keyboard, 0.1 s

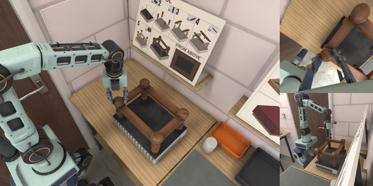R -104 710 520, -2 100 0, 100 2 8, 50. Base. Camera 924, 0 79 62, 100 1 0

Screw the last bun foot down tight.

> z24
